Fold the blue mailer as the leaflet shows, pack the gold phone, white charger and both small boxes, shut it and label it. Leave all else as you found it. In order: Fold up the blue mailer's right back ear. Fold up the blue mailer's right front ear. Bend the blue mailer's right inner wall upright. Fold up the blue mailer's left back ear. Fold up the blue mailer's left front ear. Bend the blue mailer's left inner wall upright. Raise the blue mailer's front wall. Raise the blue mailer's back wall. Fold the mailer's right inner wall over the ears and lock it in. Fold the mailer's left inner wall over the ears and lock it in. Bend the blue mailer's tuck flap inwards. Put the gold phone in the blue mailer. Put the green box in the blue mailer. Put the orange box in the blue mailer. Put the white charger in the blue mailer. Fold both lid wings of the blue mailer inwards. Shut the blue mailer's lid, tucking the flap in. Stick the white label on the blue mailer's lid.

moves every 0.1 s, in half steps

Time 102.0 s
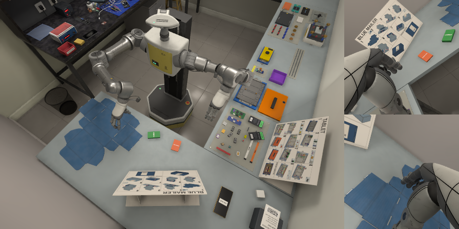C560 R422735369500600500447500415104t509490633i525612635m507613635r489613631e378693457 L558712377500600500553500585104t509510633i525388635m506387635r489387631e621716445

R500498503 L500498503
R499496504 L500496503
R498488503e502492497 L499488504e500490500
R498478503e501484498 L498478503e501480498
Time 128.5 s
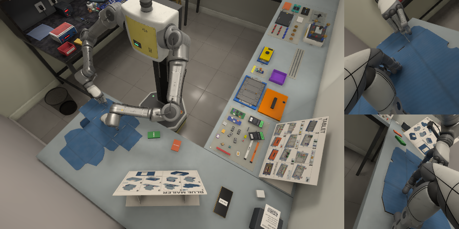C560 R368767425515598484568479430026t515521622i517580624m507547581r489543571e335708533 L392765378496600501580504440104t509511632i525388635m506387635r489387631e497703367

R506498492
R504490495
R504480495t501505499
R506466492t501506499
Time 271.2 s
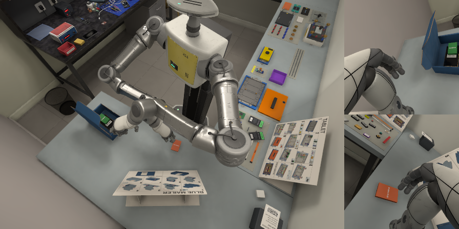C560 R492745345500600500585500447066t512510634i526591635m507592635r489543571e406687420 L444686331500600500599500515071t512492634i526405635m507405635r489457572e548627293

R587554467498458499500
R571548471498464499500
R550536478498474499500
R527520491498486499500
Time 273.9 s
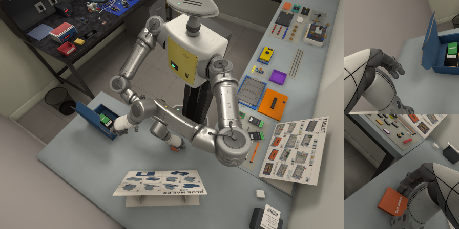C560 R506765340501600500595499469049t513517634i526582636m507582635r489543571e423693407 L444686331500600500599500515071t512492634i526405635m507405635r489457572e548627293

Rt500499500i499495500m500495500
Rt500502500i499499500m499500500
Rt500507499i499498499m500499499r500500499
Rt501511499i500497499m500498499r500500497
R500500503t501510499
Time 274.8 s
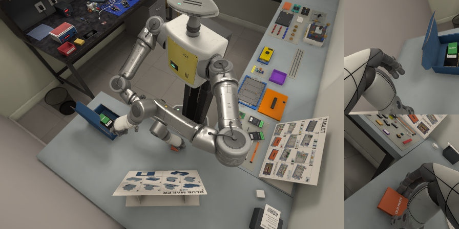C560 R506764340501600500595499469045t513518634i526579635m507580635r489543565e423693407 L444687331500600500599500515071t512492634i526405635m507405635r489457572e548627293

R500452503t500509499r500501497
R500446503t500509499r500501497
R500460503500502500500t500509499r500501497
Rt500509499i500495499r500501498
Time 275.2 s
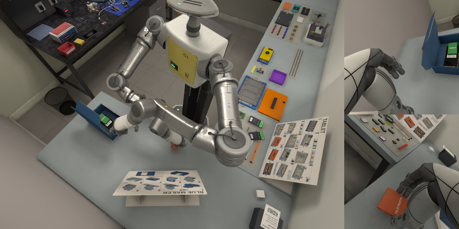C560 R506756340501600500595499468045t513518634i525580636m507580635r489545562e420688406 L444686331500600500599500515071t512492634i526405635m507405635r489457572e548627293

Rt500509499
Rt500509499r500502499
Rt500509499
Rt500509499
Rt500509499
R501498506t500509499
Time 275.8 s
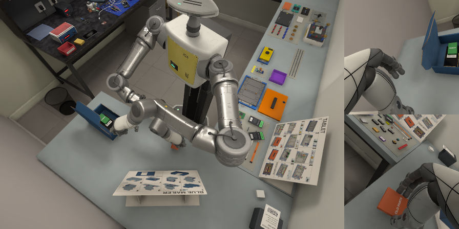C560 R506756340501600500595499468045t513518634i526579635m507580635r489547560e420688406 L444686331500600500599500515071t512492634i526405635m507405635r489457572e548627293

Rt500509499
Rt500509499
Rt500509499
Rt499509499
R491490508500506500500t499509499
R474476517500518500500t499509499
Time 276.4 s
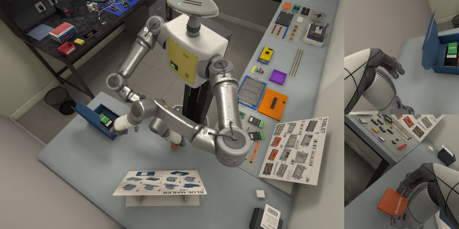C560 R506755341501600500594499467045t513518634i526579635m507580635r489547560e419688407 L444686331500600500599500515071t512492634i526405635m507405635r489457572e548627293

R449458529497532500500t499509499
R428444540497544500500t499509499
R415440547500552500500t499509499
R409444548501556498500t499509499
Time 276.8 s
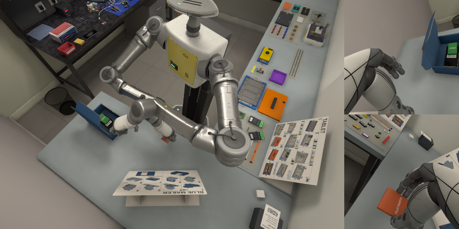C560 R490744349501600499578499438045t513518634i526579635m507580635r489547560e407690421 L444686331500600500599500515071t512492634i526405635m507405635r489457572e548627293

R407452544500556500500t499509499
R403458543502556501500t499509499
R400466541502556501500t499509499i500496500
R395472540502556501500t499509499m499497500
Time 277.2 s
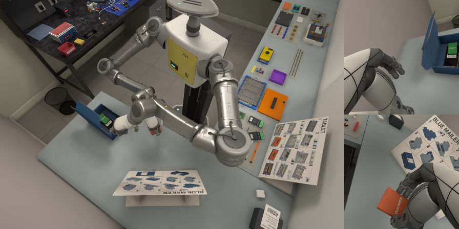C560 R470736357501600499548499412045t513518634i526579636m507580635r489547560e398693441 L444686331499600500599500515071t512492634i526405635m507405635r489457572e548627293

R391480539502556501500t499509499
R390488536500556500500t499509499i499496499
R387494534499554502500t499509498m500496499
R389500532500552503500t499509498e486498573
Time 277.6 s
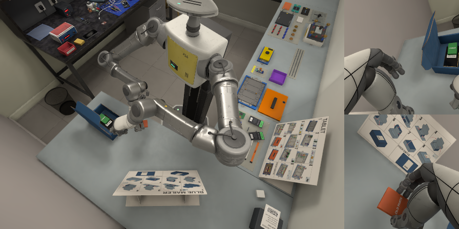C560 R448733364501600498511498401045t513519634i526580636m507580635r489547560e393695459 L444686331500600500599500515071t512492634i526405635m507405635r489457572e548627293

R388506529502550501500t499509498e488494567
R389510528502548501500t499509499e493496563
R388514527502546501500t499509499e497498559
R388518527502546501500t499509499e499498553
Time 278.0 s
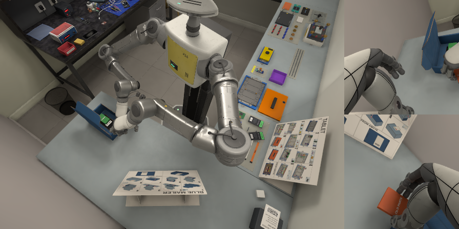C560 R425736369501600499478499402045t513518634i526580635m507580635r489547560e392694473 L444686331500600500599500515071t512492634i526405635m507405635r489457572e548627293

R391518526500542503500t499509499e500498548
R389520525500540503500t498509499e501498544
R393524526499536502500t498509499e502498537
R399528522500534500500t498509498
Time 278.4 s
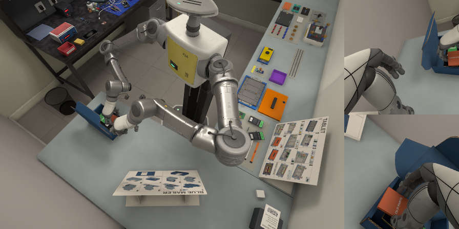C560 R403740374500600499453499412045t513518634i526580635m507580635r489547560e392694483 L444687331500600500599500515071t512492634i526405635m507405635r489457572e548627293

R419544516502526501500t498509498
R452570500500514503500t498509498
R482584494t498509499
R498578496t498509499
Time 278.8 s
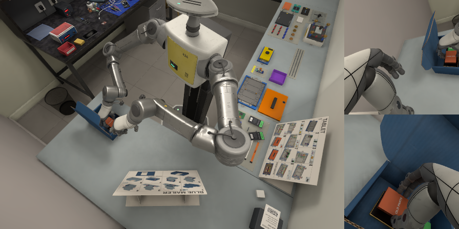C560 R393754374500600500444499417045t513518634i526580635m507580635r489547560e395699485 L444686331500600500599500515071t512492634i526405635m507405635r489457572e548627293

R503560500t498509499
R502540501t498509499
R503522500t498509499
Rt498509499
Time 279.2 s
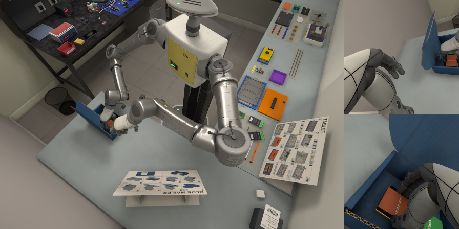C560 R393762374499600499445499417045t513518634i526580635m507580635r489547560e398704484 L444686331500600500599500515071t512492634i526405635m507405635r489457572e548627293

Rt498509499
R502498501t498509498
Rt497509498
Rt497509498
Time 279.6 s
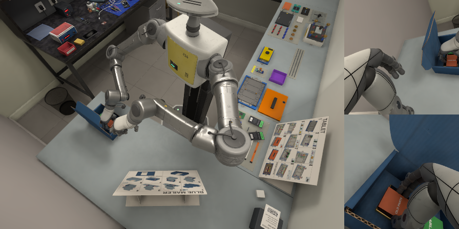C560 R393762374499600499445499417045t513518633i526580635m507580635r489547560e398704484 L444686331500600500599500515071t512492634i526405635m507405635r489457572e548627293

Rt497509499
Rt497509499
R503498500t497509499
Rt497509499
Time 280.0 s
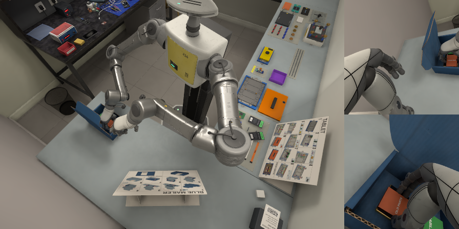C560 R393762374499600499445499417045t513518634i526580635m507580635r489547560e398704484 L444686331500600500599500515071t512492634i526405635m507405635r489457572e548627293

Rt497509499
Rt497509499
Rt498507499i500497499m500497499
Rt499502500i500499500m500499500
Rt500499500i500501500m500501500
hold
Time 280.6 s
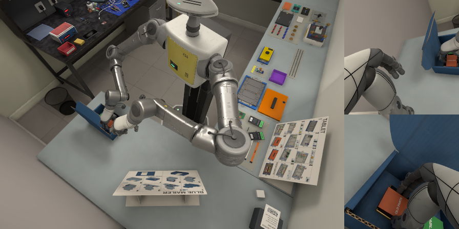C560 R393762374499600499445499417047t513517634i526580635m507581635r489547560e398704484 L444686331500600500599500515071t512492634i526405635m507405635r489457572e548627293

Rt500499500i500501500m500501500
Ri500501500m500501500
Rt500497500i500503500m500503500
Rt499495500i500507500m500507500r500499503
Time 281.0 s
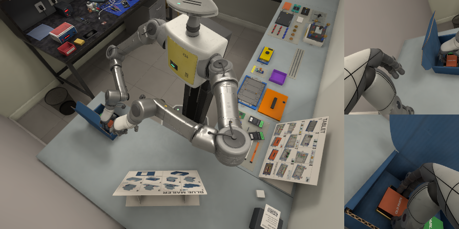C560 R393762374499600499445499417050t513516634i526582635m507582635r489547560e398704484 L444686331500600500599500515071t512492634i526405635m507405635r489457572e548627293

Rt499496500r500499506
Rt500499500r500499506
Rr500499506
Rr500498505
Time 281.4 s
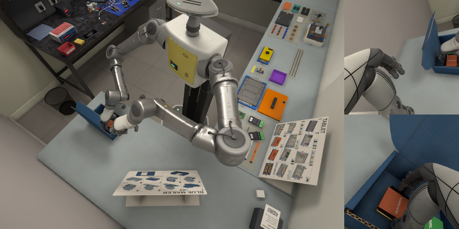C560 R393762374499600499445499417059t512513634i526588635m507588635r489545567e398704484 L444686331500600500599500515071t512492634i526405635m507405635r489457572e548627293

R502492501
R502470501r500499502e487480497
R500444503
R505418507
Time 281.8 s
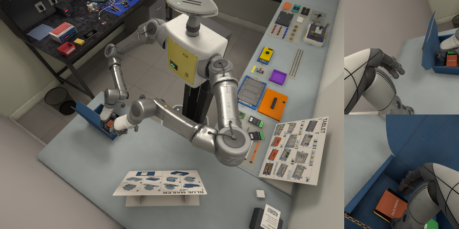C560 R393757374499600499445499417059t512513634i526588635m507589635r489543571e396701484 L444686331500600500599500515071t512492634i526405635m507405635r489457572e548627293

R507404513500498500500
R499398527503484502500
R491404541505470507500
R479408552507456511500e462390554
